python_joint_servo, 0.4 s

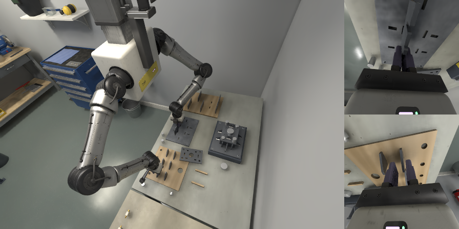R joints 31 71 -96 118 33 -51 -20, 213 -362 63, 0 0 -100, -100 1 0, 22. L joints 50 17 -118 112 38 -75 22, 211 23 64, 0 0 -100, 100 -1 0, 6. Torso joints 594. Base. Camera 556 -601 1022, -34 55 -76, 91 38 -13
right.servo_j([0.536, 1.243, -1.667, 2.065, 0.582, -0.895, -0.346])
right.gripper.move(0.022)
left.servo_j([0.880, 0.289, -2.063, 1.954, 0.660, -1.306, 0.388])
left.gripper.move(0.006)
torso.move(0.594)
base.move(0.000, 0.000, 0.000)

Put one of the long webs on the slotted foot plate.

right.servo_j([0.532, 1.240, -1.668, 2.057, 0.578, -0.889, -0.344])
left.servo_j([0.879, 0.291, -2.062, 1.954, 0.660, -1.306, 0.390])
left.gripper.move(0.000)
